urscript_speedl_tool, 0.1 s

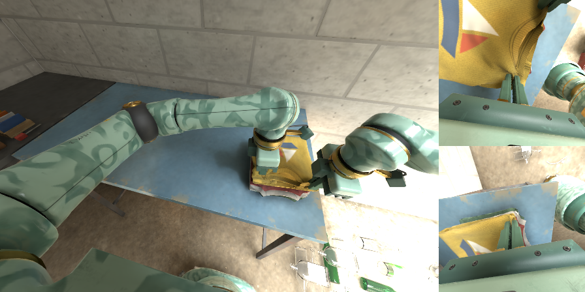R 260 390 197, -2 99 14, -18 13 -97, 3. L 127 384 243, 11 99 -1, -16 1 -99, 6. Base. Camera 1299, 0 76 65, 100 0 0

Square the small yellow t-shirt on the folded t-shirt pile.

speedl(in_tool([-0.007, 0.014, -0.002, 0.00, 0.00, 0.00]), a=5) # right
rq_move(226) # right
speedl(in_tool([-0.002, 0.013, 0.013, 0.00, 0.00, 0.00]), a=5) # left
rq_move(228) # left
set_base([0.000, 0.000, 0.00])
